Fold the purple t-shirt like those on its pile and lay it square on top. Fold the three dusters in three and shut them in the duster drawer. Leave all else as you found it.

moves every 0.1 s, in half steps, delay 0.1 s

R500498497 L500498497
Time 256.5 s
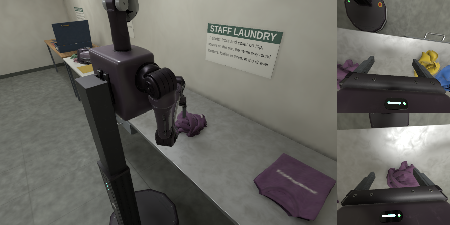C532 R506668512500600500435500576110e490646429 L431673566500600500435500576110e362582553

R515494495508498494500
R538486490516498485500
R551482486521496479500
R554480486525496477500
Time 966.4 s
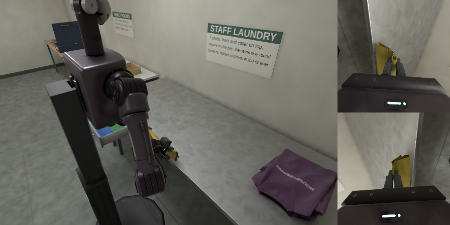C532 R496699462550567555446574460004e479630353 L459699510567566534553426541011e352625521

R459496470489504506500 L461496472495496512500
R458496472489504506500 L461496472495496512500
R461496472489504506500 L463496473495498512500
R465496473491502508500 L466496476495498512500
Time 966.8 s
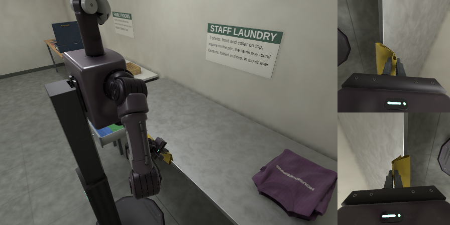C532 R487698456547574549441567456004e475629352 L451698504560573532559433545011e349623520

R479496485 L479498482
R494498495 L494500495500498503500
hold
hold
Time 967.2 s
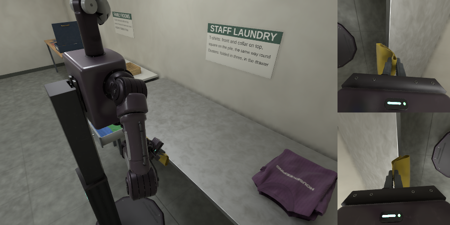C532 R484698454545576546439564454004e473629350 L447698501556577531561436547011e347622519

hold
R498500499 L498498499 B500503500
B500508500
B500514500
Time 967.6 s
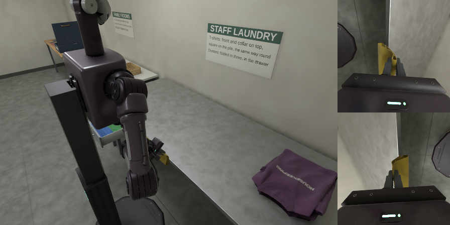C532 R483698454545576546439564454004e472629352 L447697502556577532561436547011e346623520

B500520500
B500525500
B500531500
B500536500
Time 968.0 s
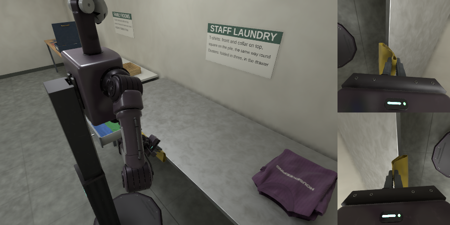C532 R478698462545576546439564454004e467629357 L441698509556577532561436547011e342623526

B500541500
B500545500
B500550499
B500553499
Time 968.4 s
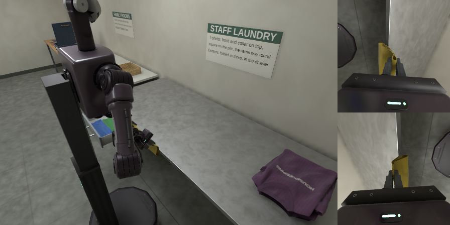C532 R466698476545576546439564454004e457629371 L430698524556577532561436547011e331623540

B500556500
B500560500
B500562500
B500564500
